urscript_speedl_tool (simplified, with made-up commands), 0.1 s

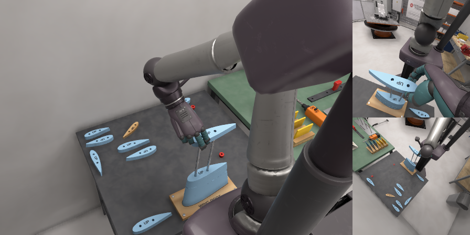R 98 658 574, 31 94 15, 45 0 -89, 27, tips 14 26 124, 23 68 125, 6 68 125, -10 43 56, -22 41 51. Base. Camera 1041, 3 71 71, 100 -4 0

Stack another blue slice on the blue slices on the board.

speedl(in_tool([-0.023, -0.006, 0.097, 0.00, 0.00, 0.00]), a=5)
rq_move(224)
set_thumb([0.000, 0.000, 0.000])
set_index([0.000, 0.000, 0.000])
set_middle([0.000, 0.000, 0.000])
set_ring([0.000, 0.000, 0.000])
set_little([0.000, 0.000, 0.000])
set_base([0.000, 0.000, 0.00])
